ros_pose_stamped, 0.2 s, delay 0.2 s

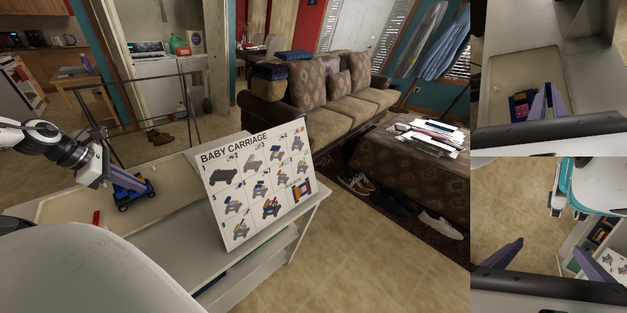R 242 -185 285, 0 0 -100, 0 100 0, 128. L 269 511 119, 46 -20 -87, -40 -92 0, 14. Base. Head 35 38. Camera 140 49 529, 65 45 -61, 57 -82 0
right_pose: {position: {x: 0.2420, y: -0.1849, z: 0.2850}, orientation: {x: 0.000, y: 1.000, z: 0.001, w: 0.000}}
right_gripper: {position: 0.1280}
left_pose: {position: {x: 0.2691, y: 0.5115, z: 0.1188}, orientation: {x: 0.946, y: -0.197, z: 0.252, w: 0.053}}
left_gripper: {position: 0.0142}
base: {forward: 0.0000, left: 0.0000, turn_left: 0.000}
head: {pan: 0.611, tilt: 0.663}

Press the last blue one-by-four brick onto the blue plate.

right_pose: {position: {x: 0.2422, y: -0.1847, z: 0.2851}, orientation: {x: 0.000, y: 1.000, z: 0.001, w: 0.000}}
left_pose: {position: {x: 0.2833, y: 0.5666, z: 0.1248}, orientation: {x: 0.956, y: -0.134, z: 0.258, w: 0.035}}
left_gripper: {position: 0.0002}
base: {forward: -0.0002, left: 0.0000, turn_left: 0.000}
